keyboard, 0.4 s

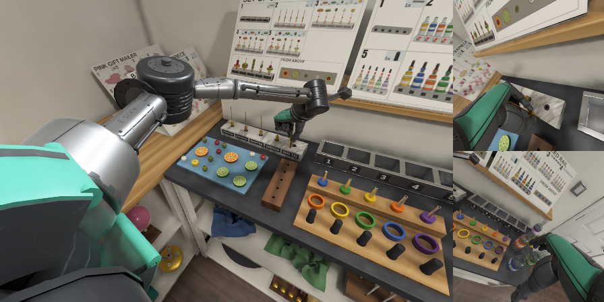R 384 234 88, 0 100 0, 65 0 76, 96, tips 15 -12 123, 21 106 124, 4 106 125, -13 107 122, -28 104 102. L 183 417 531, 6 100 2, 29 0 -96, 2, tips 15 -34 124, 16 -57 126, 6 -44 66, -10 -41 59, -21 -40 54. Base. Head 41 35. Camera 516, -6 66 75, 100 9 0

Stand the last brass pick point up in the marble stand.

L> d9 f3 w14 x2
